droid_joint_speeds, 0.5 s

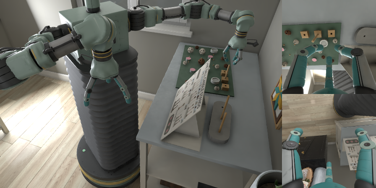R joints 105 37 -77 111 -120 133 119, 423 -156 371, 0 0 -100, 0 100 0, 142, tips 0 -82 147, 71 41 147, -71 41 147. L joints 91 81 -89 71 -126 112 -69, 396 655 210, 0 -1 -100, 93 -38 0, 35, tips 0 26 147, 22 -13 147, -23 -13 147. Torso joints 396. Base. Camera 965 -391 857, -63 44 -65, 58 82 0

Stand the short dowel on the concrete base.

[0.00, 0.00, 0.00, 0.00, 0.00, 0.00, 0.00, 0.00, 0.000, 0.000, 0.000, 0.000, 0.000, 0.000, 0.000, 0.000, 0.000, -0.19, 0.06, -0.02, -0.20, 0.20, -0.27, -0.12, 0.75, 0.000, 0.000, 0.000, 0.000, 0.000, 0.000, 0.000, 0.000, 0.000, 0.000, 0.000, 0.000, 0.000]
